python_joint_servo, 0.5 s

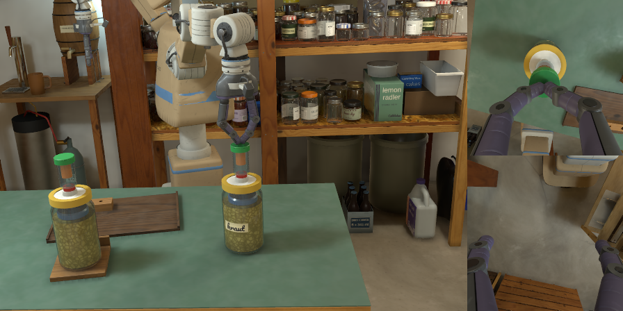R joints 154 23 -123 104 -74 53 72, 341 -228 297, 0 0 -100, 0 100 0, 126, tips 0 -74 146, 0 74 147. L joints 2 126 -86 39 -44 85 -123, -11 785 270, 0 1 -100, 99 15 0, 0, tips 0 5 146, 0 -7 146. Torso joints 474. Base. Camera 223 1935 668, -18 -92 -35, -98 20 -5
right.servo_j([2.691, 0.399, -2.148, 1.822, -1.285, 0.930, 1.261])
right.gripper.move(0.126)
right.move_thumb(0.000, -0.074, 0.146)
right.move_index(0.000, 0.074, 0.147)
left.servo_j([0.037, 2.192, -1.504, 0.681, -0.768, 1.482, -2.149])
left.gripper.move(0.000)
left.move_thumb(0.000, 0.005, 0.146)
left.move_index(0.000, -0.007, 0.146)
torso.move(0.474)
base.move(0.000, 0.000, 0.000)

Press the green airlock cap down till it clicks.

right.servo_j([2.694, 0.393, -2.146, 1.818, -1.287, 0.935, 1.262])
left.servo_j([0.051, 2.162, -1.506, 0.676, -0.761, 1.473, -2.142])
left.move_thumb(0.000, -0.004, 0.142)
left.move_index(0.000, 0.007, 0.140)
torso.move(0.473)
